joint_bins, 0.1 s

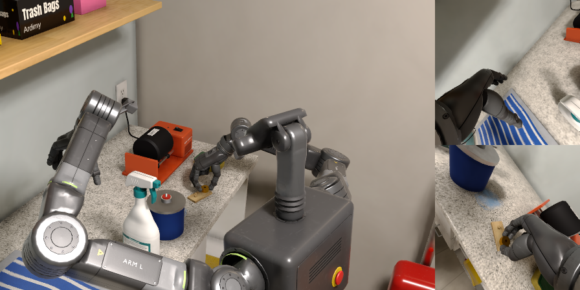R joints 60 64 -41 108 85 -72 -8, 486 -277 907, 0 0 -100, 72 70 0, 19, tips 15 30 124, 23 64 125, 6 64 125, -10 40 62, -21 40 56. L joints 131 44 -85 98 89 -94 54, 496 190 1170, 0 0 -100, -100 0 0, 96, tips 15 12 123, 21 -106 124, 4 -106 125, -13 -107 122, -28 -104 102. Torso joints 217. Base. Camera -387 833 1831, 53 -70 -48, -78 -62 5

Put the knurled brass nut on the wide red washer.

133 126 129 127 131 122 126 11 128 129 128 128 128 128 128 128 128 128 128 128 128 128 128 128 128 128 128 128 128 128 255 128 128 128 128 128 128 128 128 128 128 128 128 128 128 128 128 128 128 128
